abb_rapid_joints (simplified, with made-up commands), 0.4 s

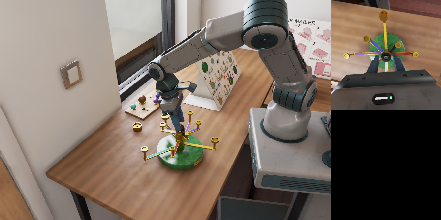R joints -56 39 -63 116 37 67 -21, 439 69 150, -26 2 -97, 10 99 0, 39. Torso joints 570. Base. Camera 338 831 758, 16 -80 -58, -98 -17 -3
MoveAbsJ [-56.3,38.8,-62.6,116.2,37.3,66.6,-21.1], v10, fine, tool0;
g_MoveTo 38.9;
Set_torso [570.0];
Set_base [0.0,0.0,0.0];

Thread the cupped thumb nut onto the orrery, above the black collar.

MoveAbsJ [-50.1,37.4,-60.6,109.0,33.5,69.5,-33.9], v150, fine, tool0;
Set_base [0.1,0.0,0.0];
